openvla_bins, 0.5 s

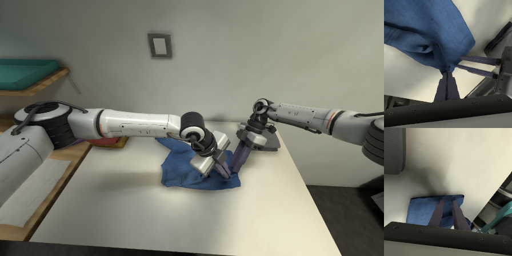R 178 160 587, -33 90 28, 12 34 -93, 25. L 121 162 508, 47 63 62, 61 -73 29, 3. Base. Head 3 46. Camera 566, 0 -70 -72

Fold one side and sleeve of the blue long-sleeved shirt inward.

135 88 136 164 139 136 49 142 137 140 103 88 97 0 128 128 128 128 128
